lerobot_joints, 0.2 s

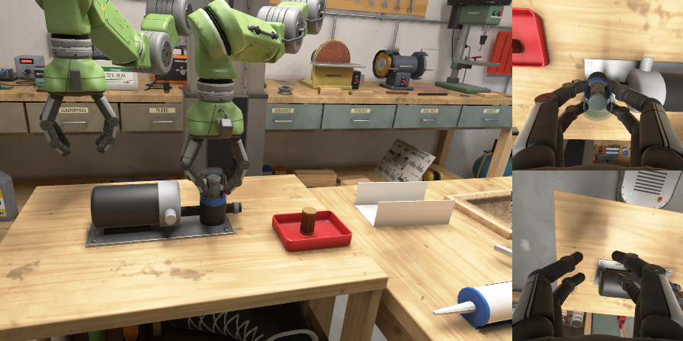R joints 24 -11 60 70 105 165 -20, 449 -366 128, 0 0 -100, -18 98 0, 41, tips 18 -29 147, 18 29 147, -18 29 146, -18 -29 147. L joints -37 34 29 32 140 118 -92, 539 -145 79, 1 0 -100, 1 -100 0, 25, tips 20 20 145, 18 -21 146, -18 -22 146, -18 22 146. Torso joints 810. Base. Camera 1134 -247 348, -89 27 -37, 26 96 6
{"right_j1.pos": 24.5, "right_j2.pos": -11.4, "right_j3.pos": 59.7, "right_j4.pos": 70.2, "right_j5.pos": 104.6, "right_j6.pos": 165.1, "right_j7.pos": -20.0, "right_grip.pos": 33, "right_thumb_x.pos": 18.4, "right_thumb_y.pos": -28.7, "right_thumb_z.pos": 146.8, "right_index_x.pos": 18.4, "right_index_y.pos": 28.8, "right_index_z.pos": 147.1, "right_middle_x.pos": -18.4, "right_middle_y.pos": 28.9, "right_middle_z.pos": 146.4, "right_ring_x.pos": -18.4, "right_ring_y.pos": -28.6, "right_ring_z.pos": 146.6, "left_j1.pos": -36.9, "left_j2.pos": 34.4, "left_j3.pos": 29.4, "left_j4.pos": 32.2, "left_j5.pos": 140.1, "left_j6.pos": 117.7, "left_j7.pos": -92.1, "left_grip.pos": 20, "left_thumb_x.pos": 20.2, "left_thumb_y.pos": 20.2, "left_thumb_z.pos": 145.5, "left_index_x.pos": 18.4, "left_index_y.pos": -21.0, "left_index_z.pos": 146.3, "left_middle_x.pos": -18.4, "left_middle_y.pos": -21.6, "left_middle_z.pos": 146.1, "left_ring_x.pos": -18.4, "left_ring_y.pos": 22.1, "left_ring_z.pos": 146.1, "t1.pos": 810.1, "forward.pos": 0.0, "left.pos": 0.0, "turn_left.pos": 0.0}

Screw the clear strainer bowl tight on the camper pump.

{"right_j1.pos": 24.4, "right_j2.pos": -11.3, "right_j3.pos": 59.7, "right_j4.pos": 70.2, "right_j5.pos": 104.6, "right_j6.pos": 165.1, "right_j7.pos": -19.9, "right_grip.pos": 33, "right_thumb_x.pos": 18.4, "right_thumb_y.pos": -28.6, "right_thumb_z.pos": 146.8, "right_index_x.pos": 18.4, "right_index_y.pos": 28.9, "right_index_z.pos": 147.0, "right_middle_x.pos": -18.4, "right_middle_y.pos": 28.2, "right_middle_z.pos": 146.8, "right_ring_x.pos": -18.4, "right_ring_y.pos": -28.8, "right_ring_z.pos": 146.6, "left_j1.pos": -36.9, "left_j2.pos": 34.3, "left_j3.pos": 29.4, "left_j4.pos": 32.3, "left_j5.pos": 139.9, "left_j6.pos": 117.9, "left_j7.pos": -91.3, "left_grip.pos": 21, "left_thumb_x.pos": 20.2, "left_thumb_y.pos": 21.2, "left_thumb_z.pos": 144.5, "left_index_x.pos": 18.4, "left_index_y.pos": -22.0, "left_index_z.pos": 145.3, "left_middle_x.pos": -18.4, "left_middle_y.pos": -22.6, "left_middle_z.pos": 145.1, "left_ring_x.pos": -18.4, "left_ring_y.pos": 22.2, "left_ring_z.pos": 145.6, "t1.pos": 810.0, "forward.pos": 0.0, "left.pos": 0.0, "turn_left.pos": 0.0}
